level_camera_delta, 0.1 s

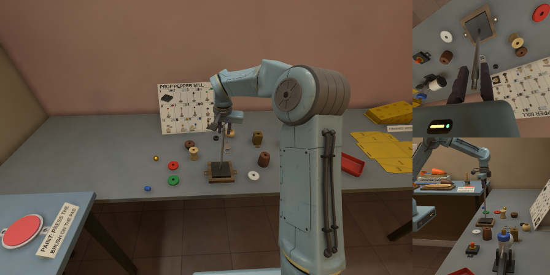R 60 471 583, 1 100 1, -99 1 16, 24. Camera 739, 0 66 75, 100 0 0

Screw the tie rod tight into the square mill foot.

R500500495499445500500
